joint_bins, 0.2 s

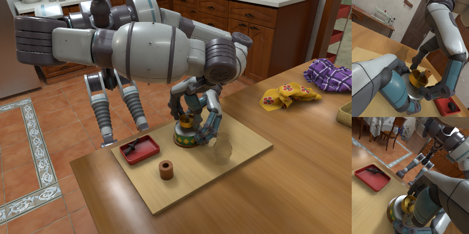R joints 140 3 -106 73 -43 103 50, 662 141 915, 0 3 -100, -95 -31 -1, 58, tips 22 19 153, 33 97 155, 9 97 154. L joints 55 67 -32 131 46 -30 94, 658 149 866, 17 -87 -47, -98 -19 -1, 84, tips 22 -6 153, 29 -111 155, 7 -111 154. Torso joints 292. Base. Camera 1278 -120 1388, -77 28 -57, 38 92 -7

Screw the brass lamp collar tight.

131 120 129 137 94 148 62 125 128 128 128 128 128 128 128 128 128 128 128 128 128 128 128 128 148 128 128 128 128 128 128 128 128 128 128 128 128 128
